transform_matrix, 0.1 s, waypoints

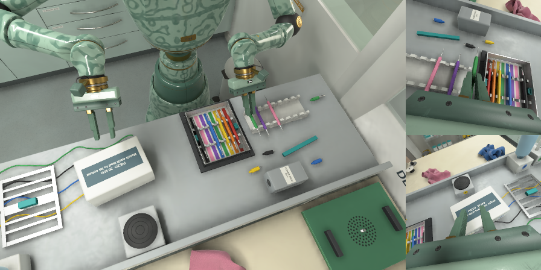R 496 -347 1078, 73 -12 -67, -16 -99 0, 30. L 489 111 962, 67 2 -74, 2 -100 0, 8. Base. Camera 872 -238 1760, -39 19 -90, 32 94 6
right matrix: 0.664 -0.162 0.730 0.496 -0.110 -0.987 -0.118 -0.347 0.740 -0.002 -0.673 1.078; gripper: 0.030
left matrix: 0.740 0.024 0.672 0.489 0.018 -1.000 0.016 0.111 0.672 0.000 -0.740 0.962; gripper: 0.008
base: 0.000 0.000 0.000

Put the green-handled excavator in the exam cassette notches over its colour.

right matrix: 0.663 -0.159 0.732 0.496 -0.110 -0.987 -0.116 -0.346 0.741 -0.004 -0.672 1.079
left matrix: 0.735 0.016 0.677 0.491 0.018 -1.000 0.004 0.080 0.677 0.009 -0.736 0.955; gripper: 0.000
